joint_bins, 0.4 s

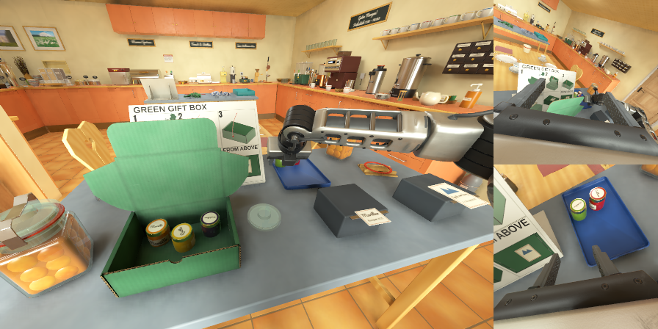R joints 105 46 -101 101 -118 75 74, 578 -234 923, 62 -16 -77, -25 -97 0, 61. L joints 72 45 6 128 -97 91 40, 365 210 1245, 78 -62 -7, -59 -77 24, 110. Torso joints 284. Base. Head -12 29. Camera 129 -19 1183, 85 -19 -49, -21 -98 0

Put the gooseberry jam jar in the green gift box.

117 93 128 32 137 107 93 142 128 128 128 128 128 128 128 255 128 128 128 128 128 128
